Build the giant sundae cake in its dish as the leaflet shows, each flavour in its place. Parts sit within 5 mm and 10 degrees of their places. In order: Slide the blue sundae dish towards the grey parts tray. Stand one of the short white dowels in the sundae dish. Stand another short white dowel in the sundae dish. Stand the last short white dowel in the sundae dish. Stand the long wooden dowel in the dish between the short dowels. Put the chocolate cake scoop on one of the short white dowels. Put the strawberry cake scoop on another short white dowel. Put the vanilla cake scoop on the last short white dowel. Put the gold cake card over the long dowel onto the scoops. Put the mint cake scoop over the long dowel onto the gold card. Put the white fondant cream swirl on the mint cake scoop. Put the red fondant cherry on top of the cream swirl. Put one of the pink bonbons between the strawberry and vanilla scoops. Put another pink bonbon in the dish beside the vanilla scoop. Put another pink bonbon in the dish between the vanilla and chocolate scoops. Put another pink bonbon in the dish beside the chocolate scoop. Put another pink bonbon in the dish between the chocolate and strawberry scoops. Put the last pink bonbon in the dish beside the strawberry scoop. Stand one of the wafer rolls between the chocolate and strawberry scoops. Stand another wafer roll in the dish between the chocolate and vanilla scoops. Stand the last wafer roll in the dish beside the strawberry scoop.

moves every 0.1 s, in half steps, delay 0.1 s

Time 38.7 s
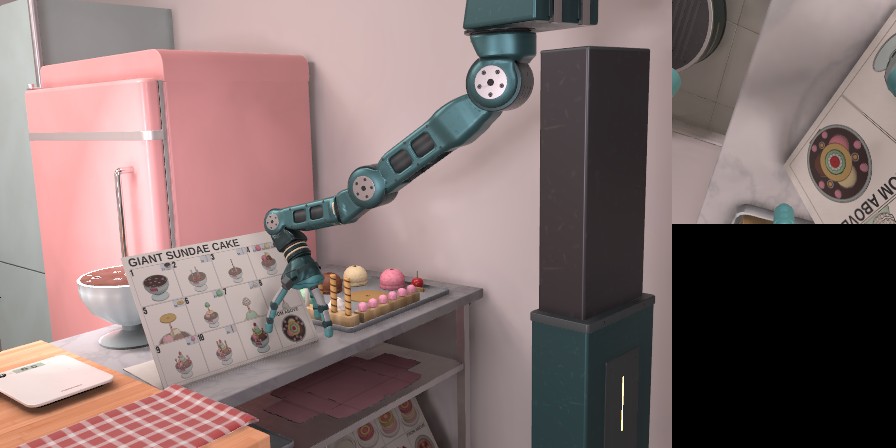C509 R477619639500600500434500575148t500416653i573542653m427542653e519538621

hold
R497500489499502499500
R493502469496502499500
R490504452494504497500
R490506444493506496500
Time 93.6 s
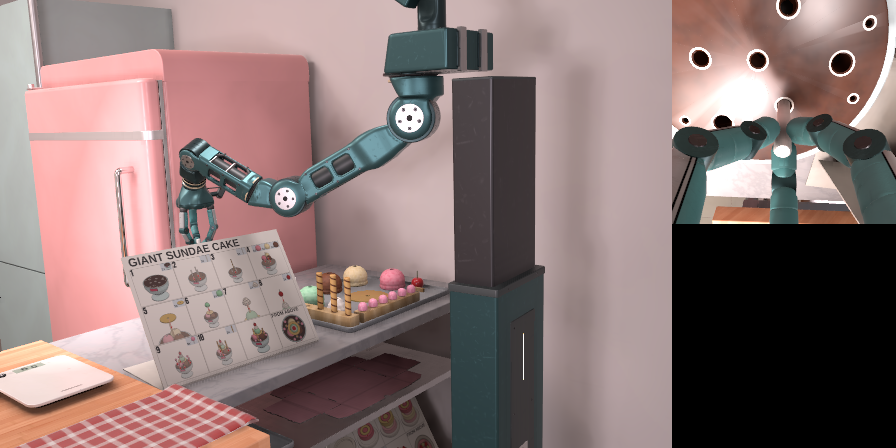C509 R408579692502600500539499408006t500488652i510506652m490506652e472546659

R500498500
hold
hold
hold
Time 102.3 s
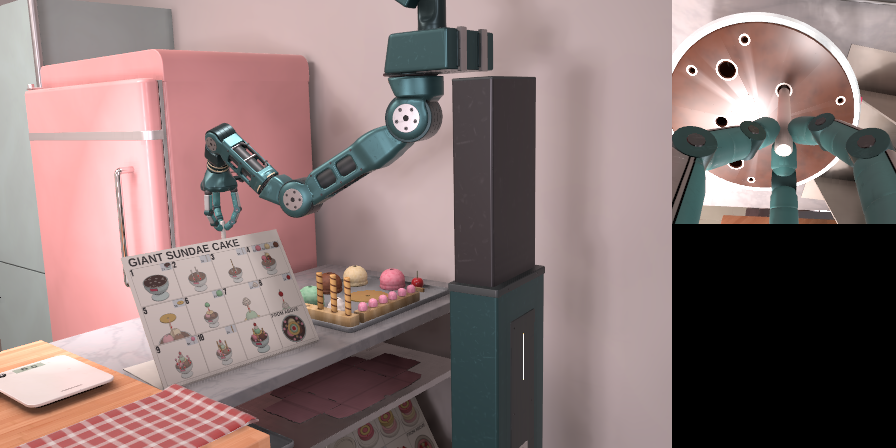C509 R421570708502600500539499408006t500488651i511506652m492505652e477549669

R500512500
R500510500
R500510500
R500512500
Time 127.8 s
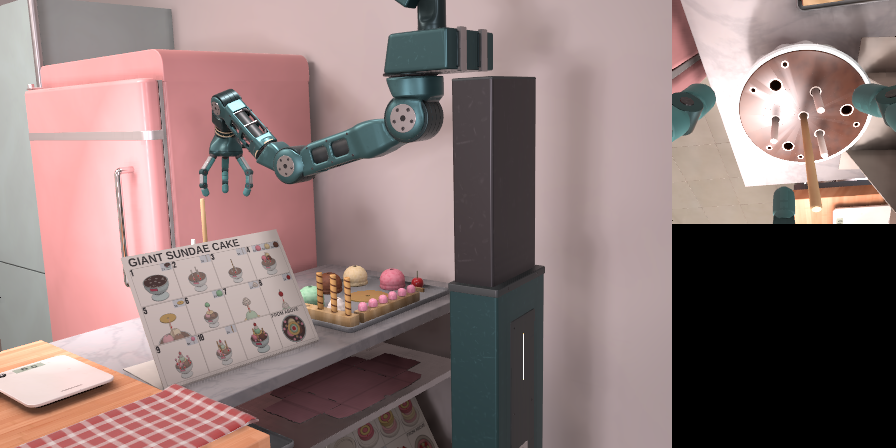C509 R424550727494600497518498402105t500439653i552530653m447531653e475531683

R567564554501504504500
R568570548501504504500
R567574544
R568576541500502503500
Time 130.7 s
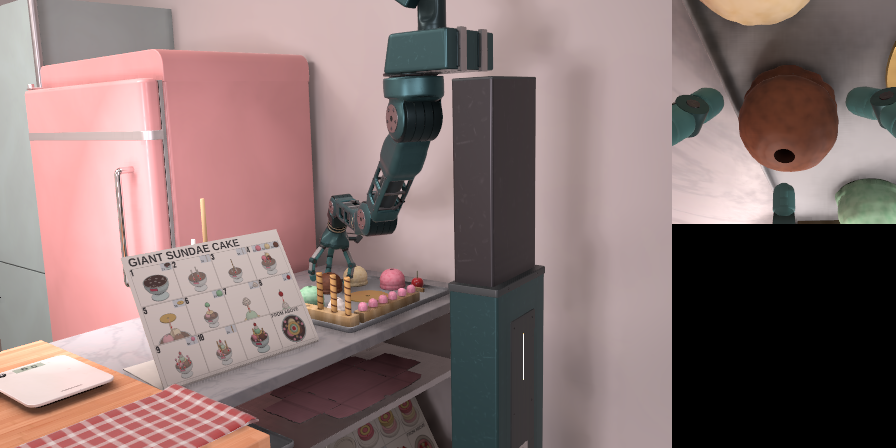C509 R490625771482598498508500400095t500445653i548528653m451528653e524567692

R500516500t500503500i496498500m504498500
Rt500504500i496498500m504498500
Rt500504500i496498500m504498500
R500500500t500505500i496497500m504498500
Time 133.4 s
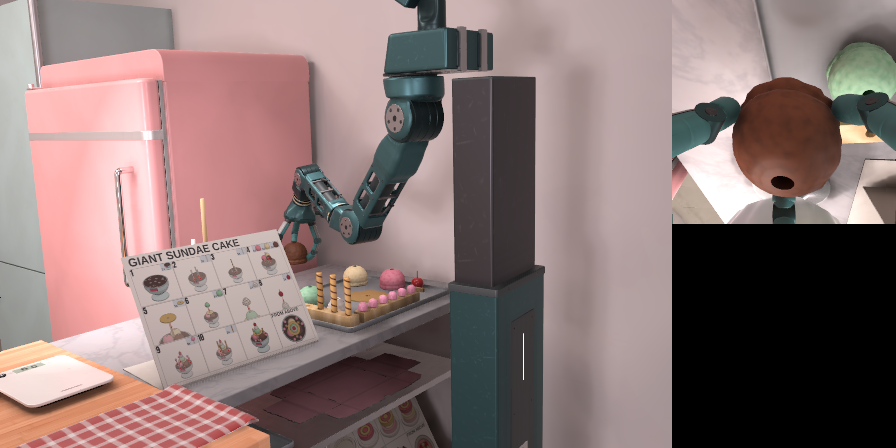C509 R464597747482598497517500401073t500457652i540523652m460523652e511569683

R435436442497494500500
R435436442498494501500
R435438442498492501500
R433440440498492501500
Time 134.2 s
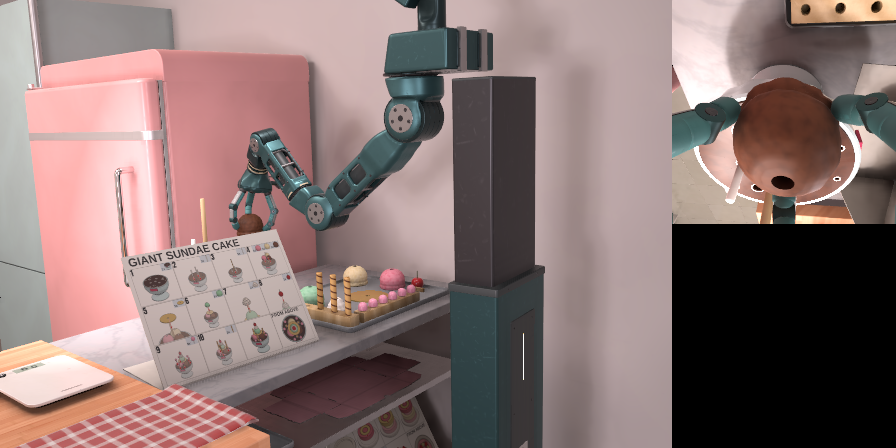C509 R436572722482598494528500404072t500458652i539523652m461523652e491558678

R446490451500492500500
R455502462500494500500
R468508475500496500500
R479508486
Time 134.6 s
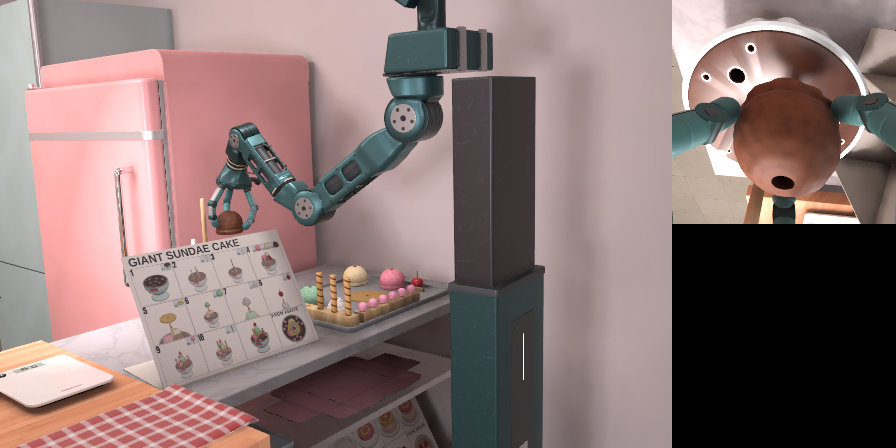C509 R424569711483598494533500406072t500458652i539523652m461523652e484555673

R491504495
Rt500503500i497497500
hold
hold
R503502500503500500500
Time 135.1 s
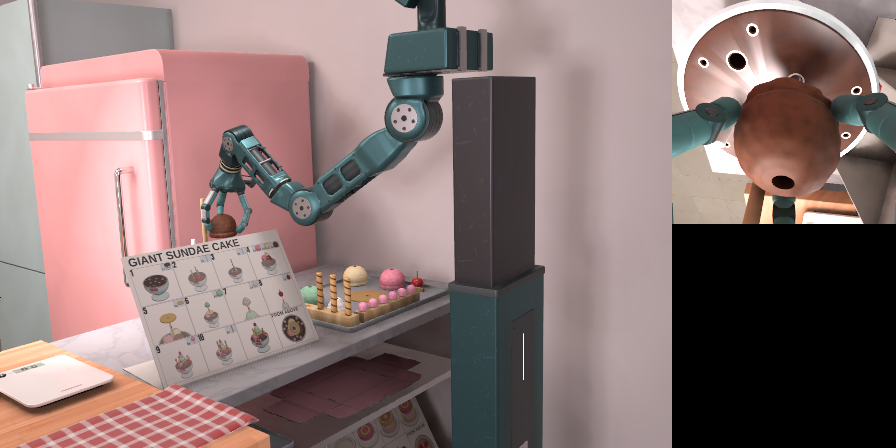C509 R421570709483598494534500406072t500458653i539523653m461523652e483554671

R503504500i497497499
R504506499503500500500i497497499
R503508500i497497499
R502510499i498497499
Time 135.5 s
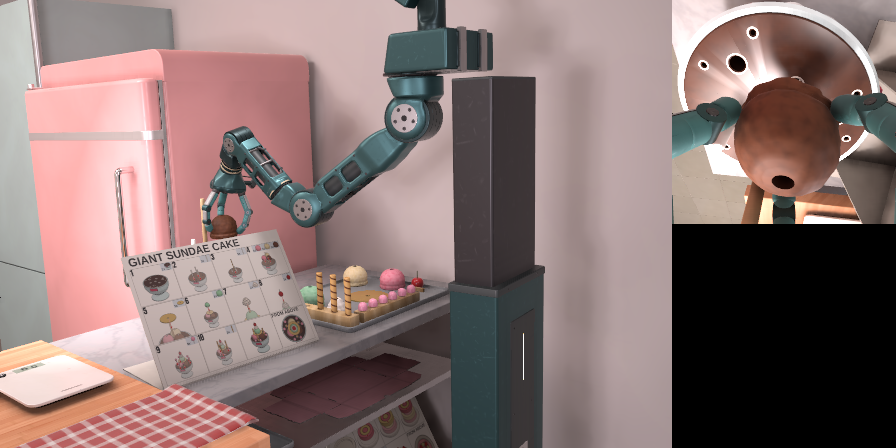C509 R422571709483598495534501406072t500458653i539523652m461523652e483555671

R500510500i498497499
R500510500i498497500
R500512500i497497500
R500512500i497497500
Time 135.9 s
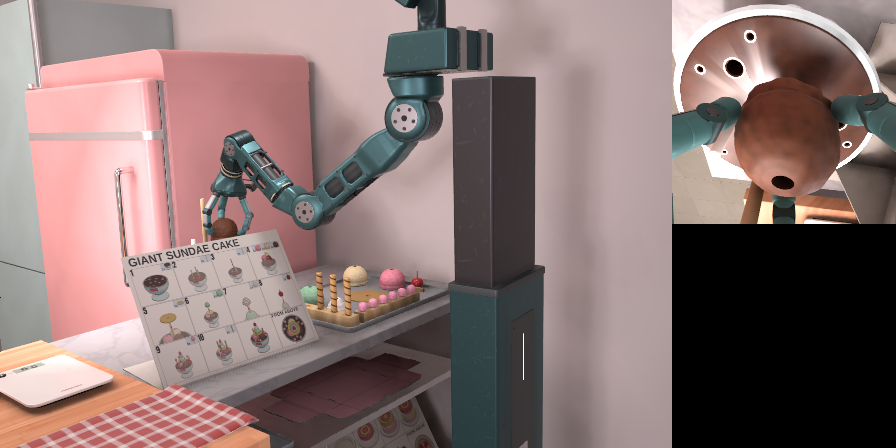C509 R422574709483598496534502406072t500458653i539523652m461523652e484557670

R500510500i497497499
R502510499i497497499
R502510499i497497499
R500510500i498497500
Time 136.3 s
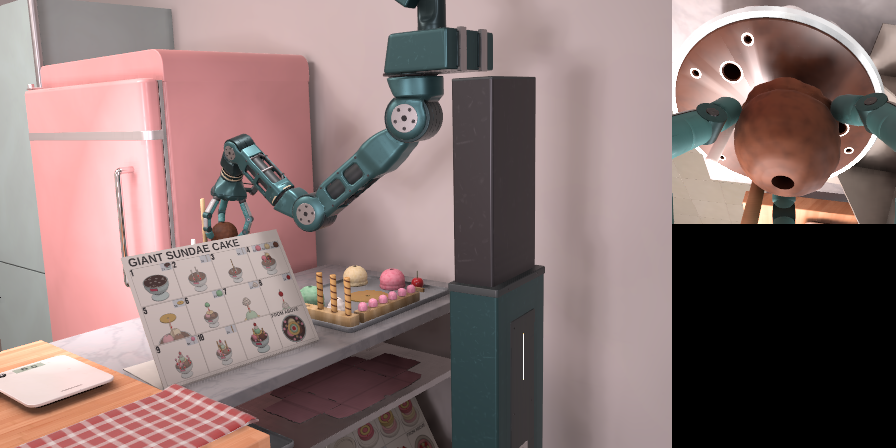C509 R422576709483598495534502406072t500458653i539523652m461523652e485558670

R500510500i498497500m503498499
R500510500i498497500m503498499
R500510500i497497499
R500512500i497497499
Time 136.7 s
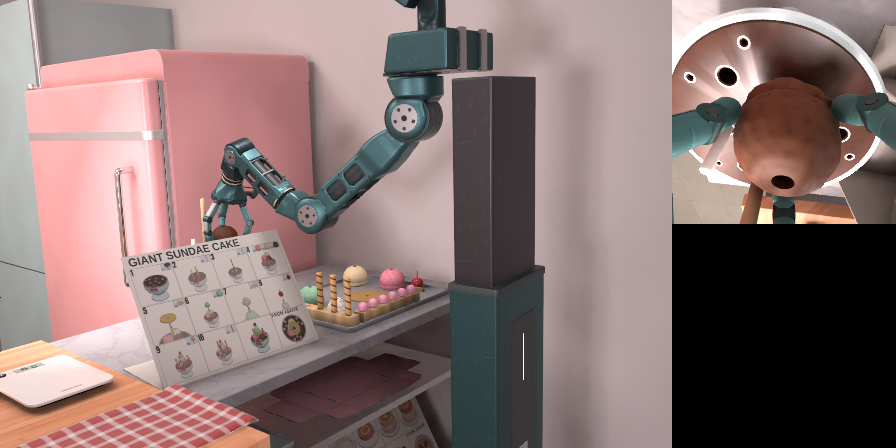C509 R422579709483598496534502406072t500458653i540523652m461523652e486559669

R502512499i497497499
R502510499i497497500
R500510500i497497500
R500510500i497497500
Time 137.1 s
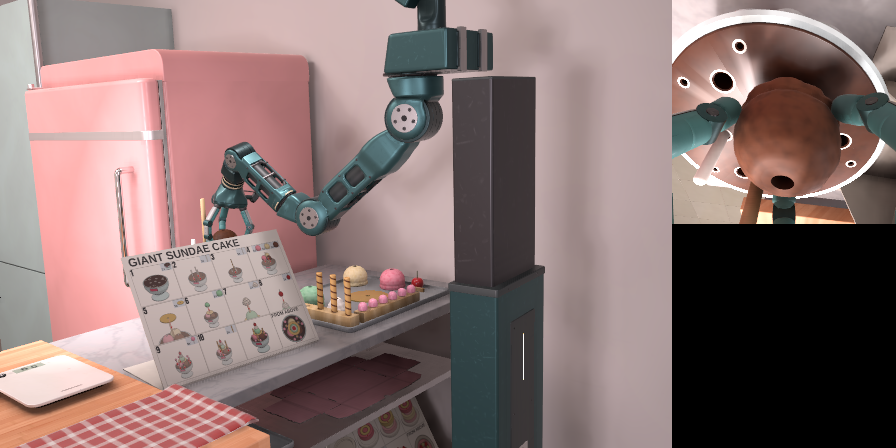C509 R422581709483598495534502406072t500458653i540523652m460523652e487560669

R500510500i497497499
R501510502i497497499
R501512502i497497499
R500512500i497497500
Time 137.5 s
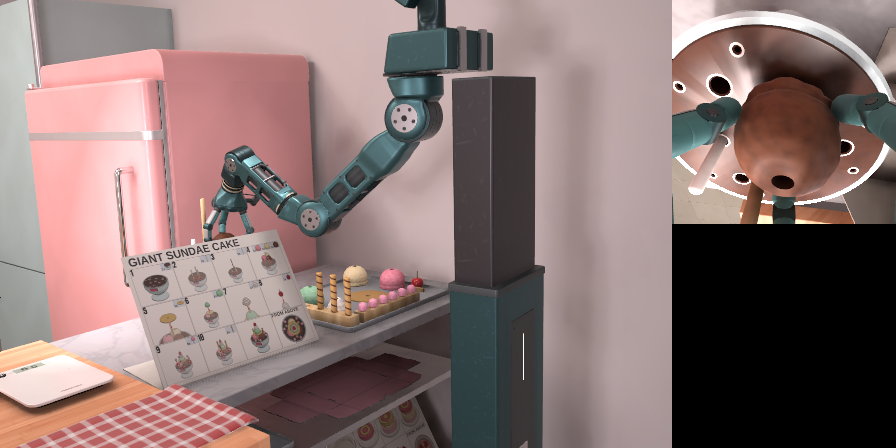C509 R422584709483598495534502406072t500458653i539523652m460523652e487561668

R500510500
R502510499
R503510500
R501510502
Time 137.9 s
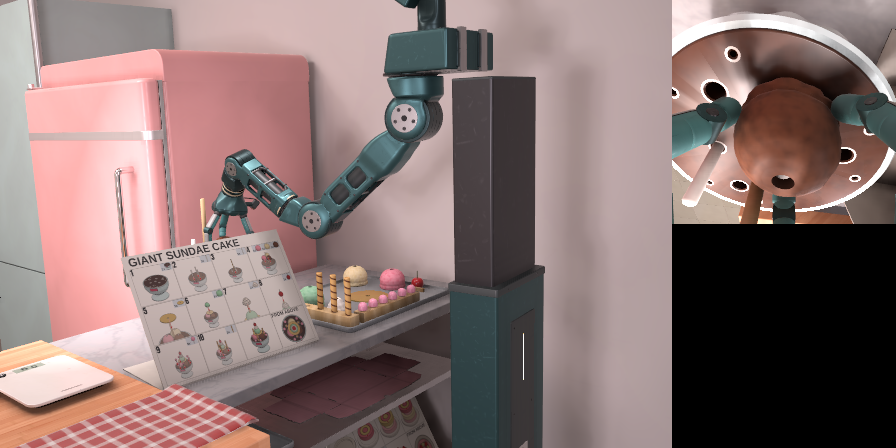C509 R422586709483598495534502406072t500458653i539523653m461523652e488562668

R500508500
R500504500i497497499
Ri497497499
Ri497497499
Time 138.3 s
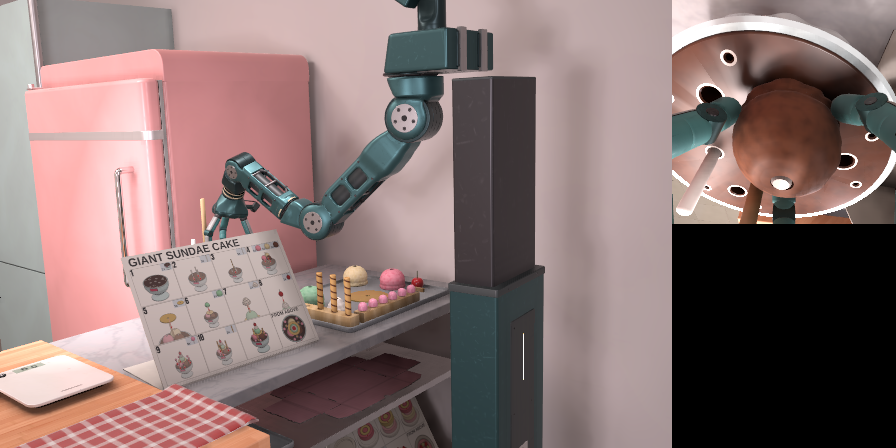C509 R422588709483598496534502406072t500458653i539523652m460523652e489563668

Ri497497500
Rt500501500i499498500m502499500
Rt500499500i499500500m500500501
R501494502i501500500m499501500
R501482502t500498500i502501500m499501500
R507468502t500498500i502501500m498501500
R521456504500504500500t500497500i503502500m497501500
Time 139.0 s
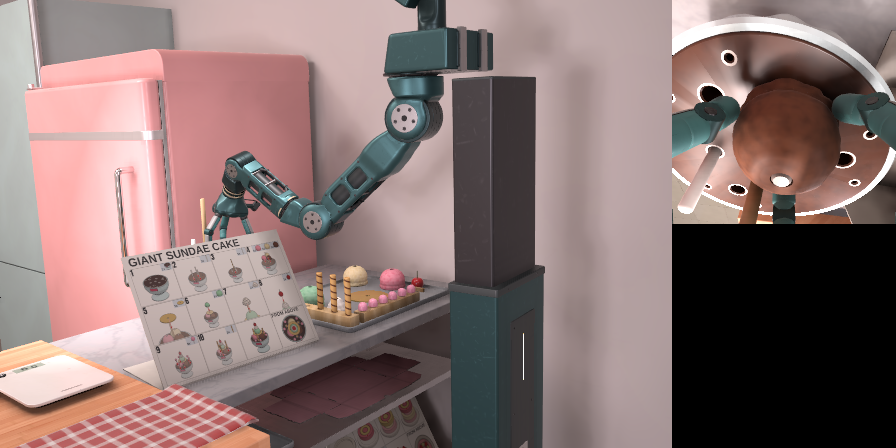C509 R422586709483598495534502406075t500456653i540523652m459524652e488562668

R544454514500508500500t500490500i507504500m493504500
R570458524500512500500t500486500i511507500m489507500
R587474534500514497500t500487500i510506500m490506500
R597490544501516494500i506503500m495503500
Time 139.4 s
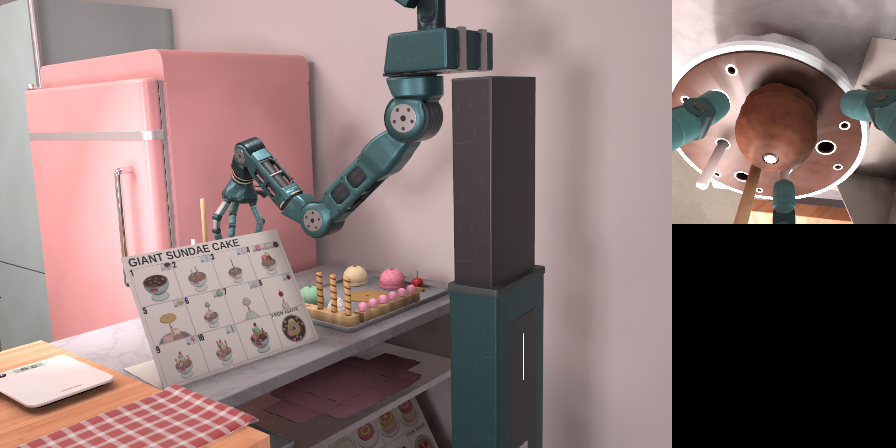C509 R431577712482598497529502404092t500446653i547527653m452527653e490562670

R599506549501516494500m498501500
R596518552502516493500
R595526553502516493500
R593532554502516493500
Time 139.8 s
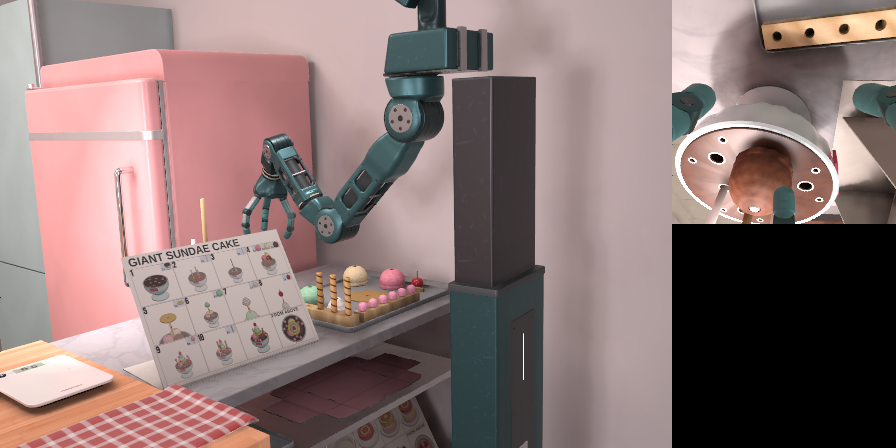C509 R451577722485599500518502402105t500439653i553530653m447530653e499567675

R589536555504514492500
R587540554504514492500
R587544554504514492500
R586546555504514492500
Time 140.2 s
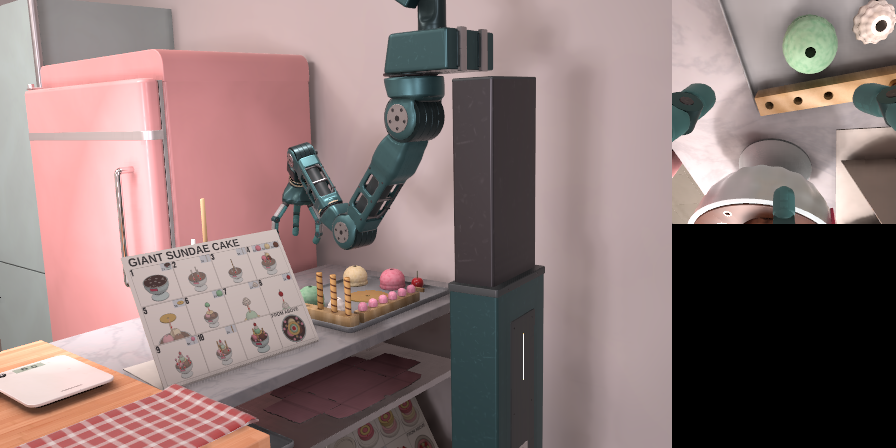C509 R471585734490599503507504400105t500439653i553530653m447531653e510572677

R586546555504514492500
R586546555504514492500
R587544554505514491500
R586544552505512491500
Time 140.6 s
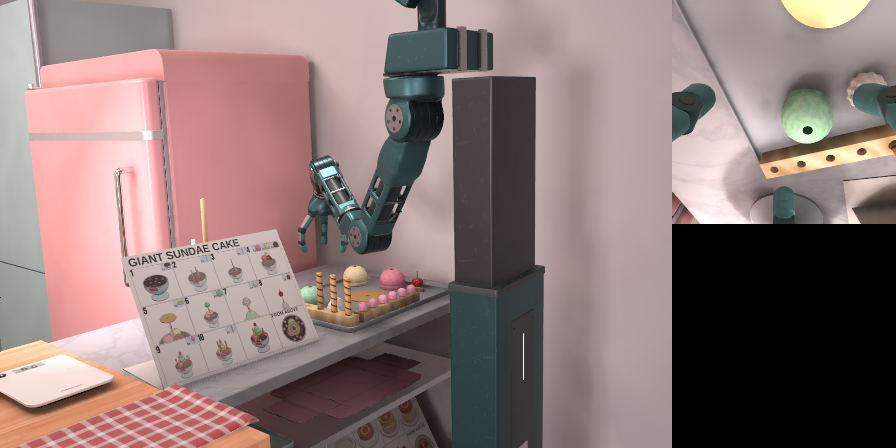C509 R489595746496600506497506400105t500439653i553530653m447531653e519575678

R586544552504512492500
R587544554505514494500
R589542552507514492500
R590540551505514491500
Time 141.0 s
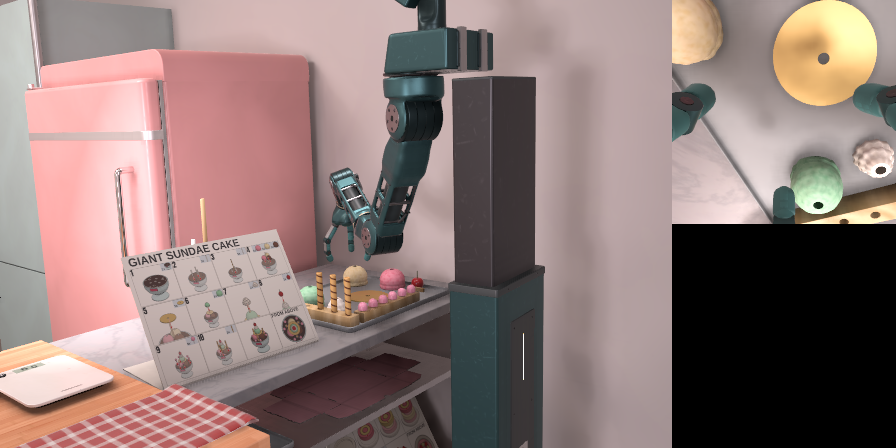C509 R508604757502600509488509401105t500439653i553531653m447531653e526576679

R588536548504512492500
R582534547505512494500
R572528543505512494500
R561524536504510495500
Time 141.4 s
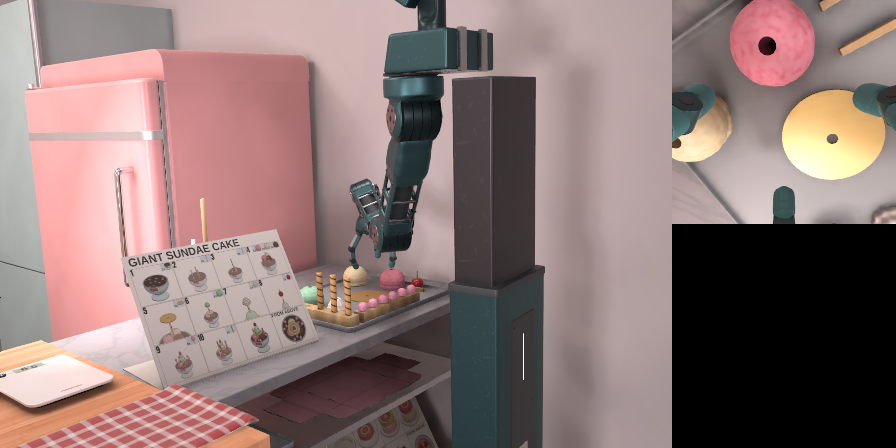C509 R527612768509599511479512403105t500439653i553531653m447531653e533576683

R545518526503508498500
R529512518503504498500
R516506511503502498500
hold
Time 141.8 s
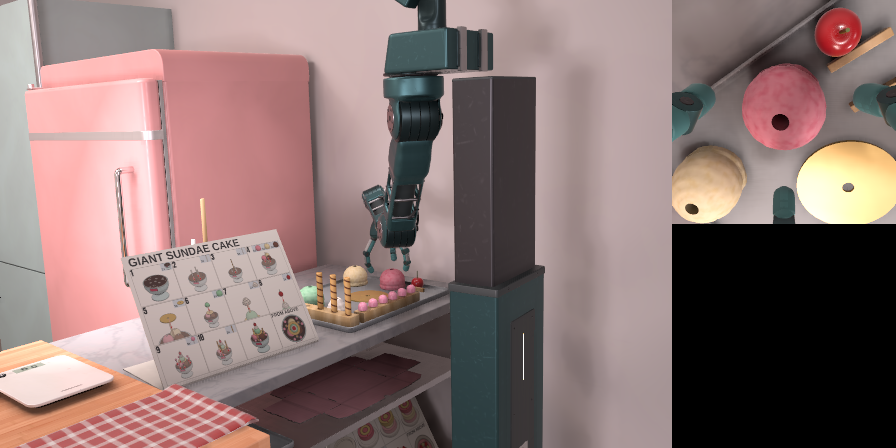C509 R537617774512599512474514405105t500439653i553531653m447531653e536574686

hold
hold
hold
R500516503t500504500i498499500m502499500
R499532506t500506500i496498500m504498500
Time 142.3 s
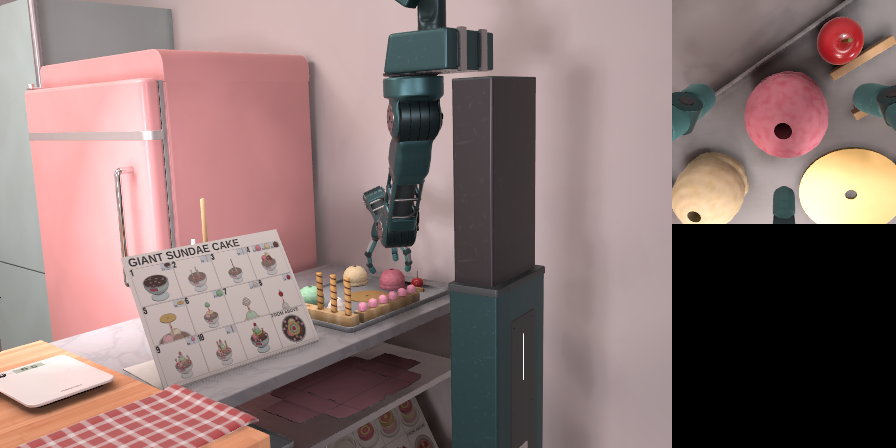C509 R538617775512598513474515405105t500439653i553531653m447531653e536574686

R499542506498502501500
R500542503i496498500m504498500
R500536500500500500500i496498500m504498500
R499528498i496498500m504498500
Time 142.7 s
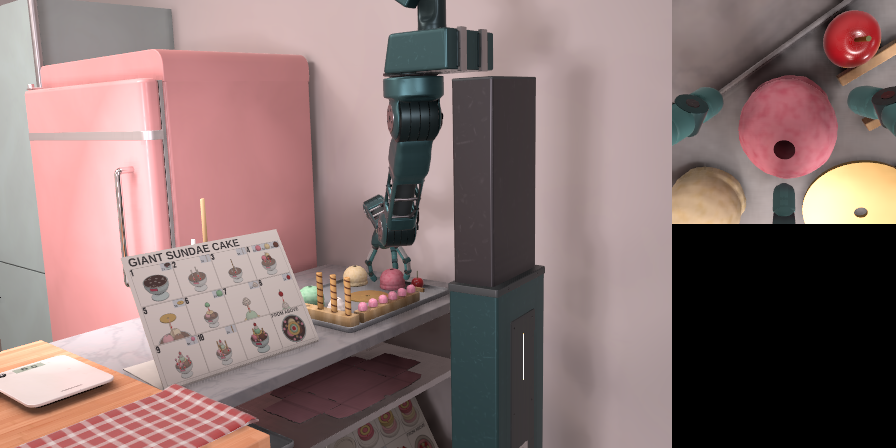C509 R538625775512599511473514405096t500445653i549528653m451528653e536573687

R499516498t500501500i496498500m504498500
R500506500t500503500i496498500m504498500
Rt500504500i496498500m504498500
Rt500504500i496498500m504498500
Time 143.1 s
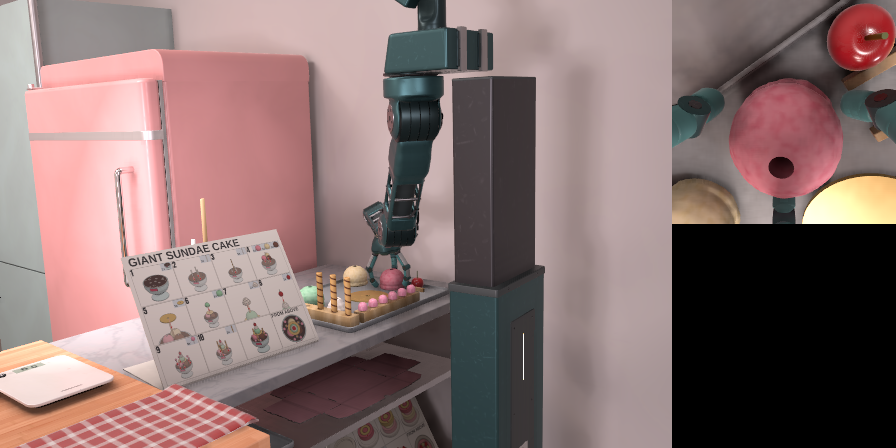C509 R538629775512599512473515405088t500446653i545526653m455526653e536574686

Rt500505500i496497500m504498500
Rt500505500i496497500m504497500
Rt500505500i499500500m504497500
Rt500505500m500500499
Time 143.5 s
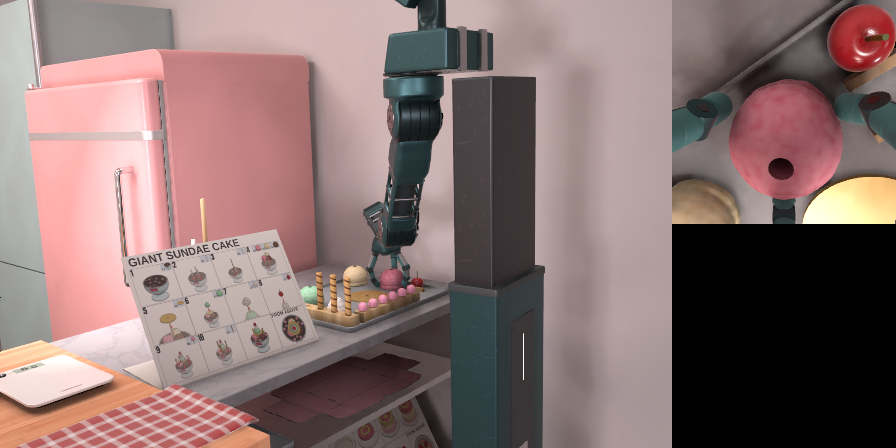C509 R538629775512599512473515405078t500452653i541524653m459524653e536574686

Rt500505500i501500500m499500500
Rt500502500i497498500m503498500
Rt500503499i493496499m506496499
hold
R500496500t500504499m506497499
R500486500
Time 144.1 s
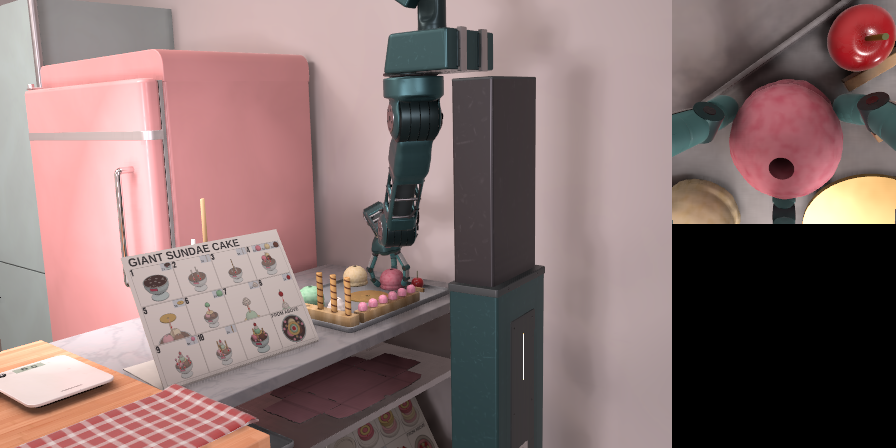C509 R538629775512599512473515405074t500456653i540523653m461523652e536574686

R500476497
R495468486500498500500
R488466471499494498500
R476460453497490500500
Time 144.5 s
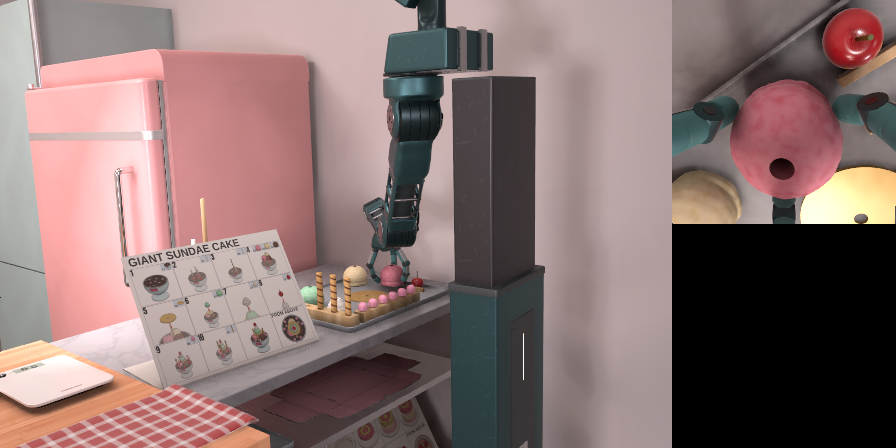C509 R538625774512599512474515405073t500456652i540523652m461523652e536574685

R465458439494486499500
R452454428494482499500
R440454425492478499500
R428456427488476497500
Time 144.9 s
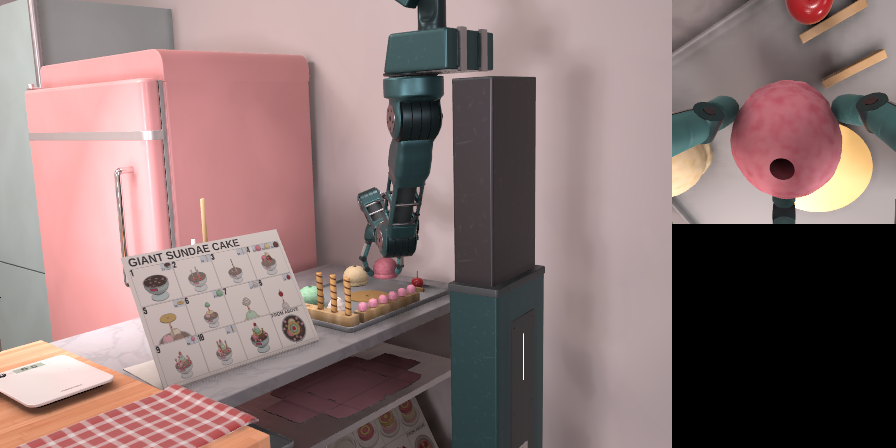C509 R531616762512599511483513402073t500456652i539523652m461522652e534579677

R418458434486476495500
R412460442486476495500
R407462448488474497500
R402466452489474496500
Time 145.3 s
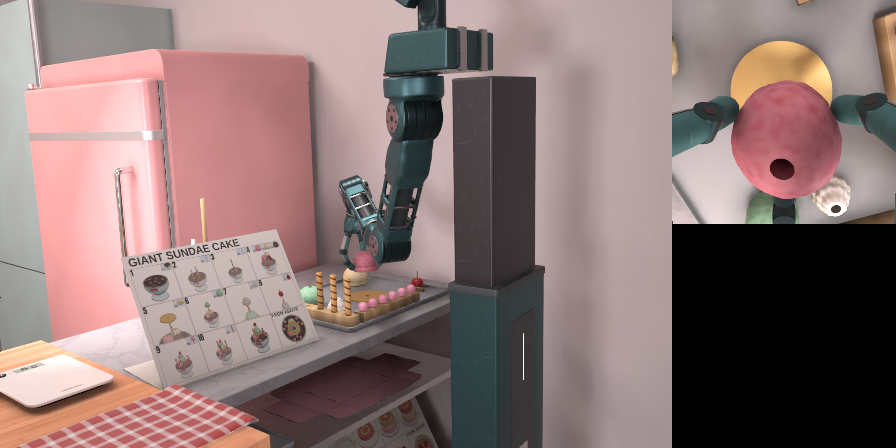C509 R514607748513599505501505400072t500456652i539523652m461522652e529580673

R399466455491476495500
R400466456494476495500
R402468455495478496500
R404468451498478497500
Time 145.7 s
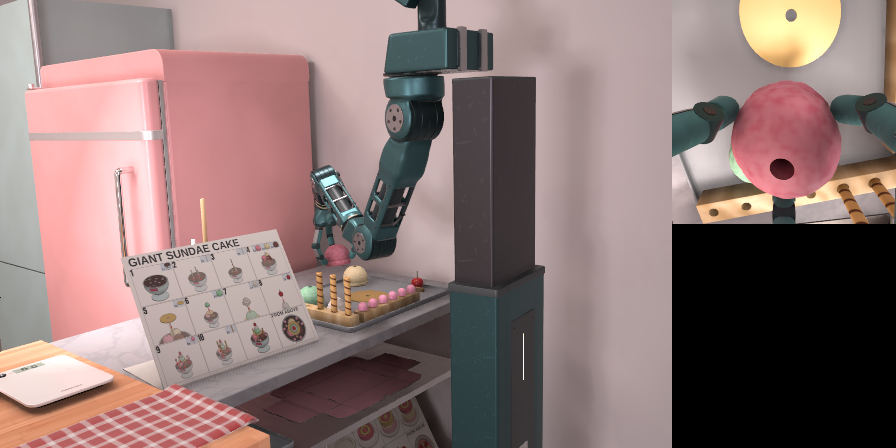C509 R493600738516599502519499402072t500456652i539522652m461522652e519578673

R407466448500480497500
R410464443502482499500
R411464440503482500500
R414462438506484501500
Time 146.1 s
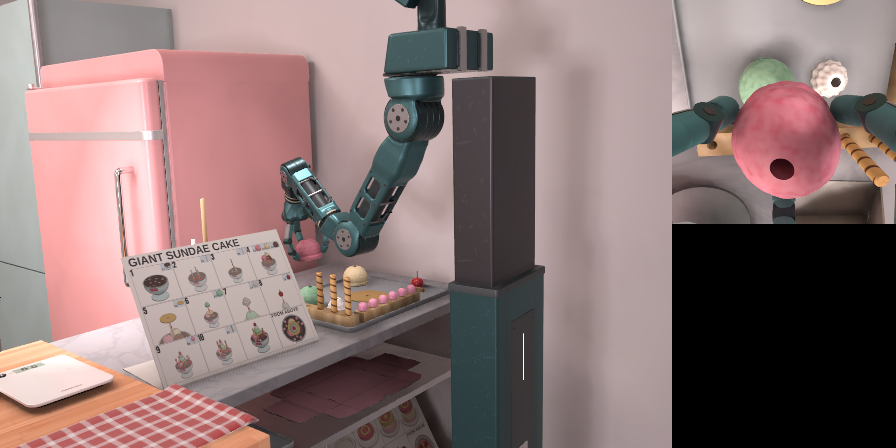C509 R474593727518598504533498406072t500456652i539522652m461522652e508574671

R418462434506486501500
R420460430506486501500
R422462429508488501500
R424460428510490503500
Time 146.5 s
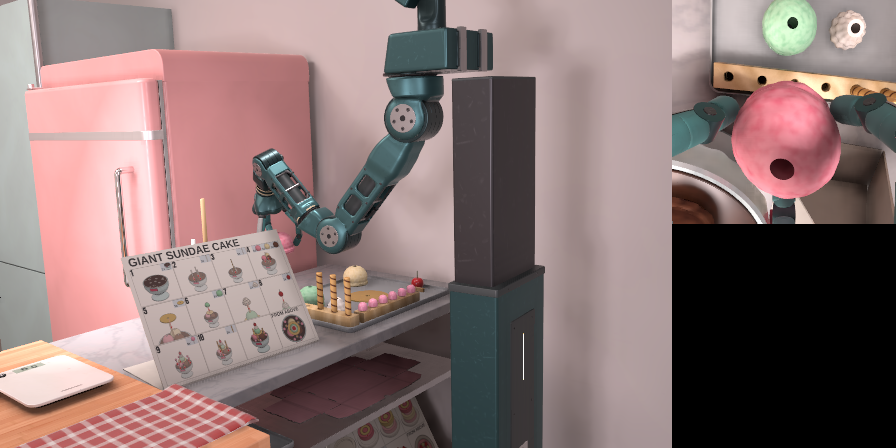C509 R456585713517598511544502410072t500456652i539522652m462522652e497571665

R425460426508490504500
R427460425508492504500
R425460426509494505500
R424462428508496507500
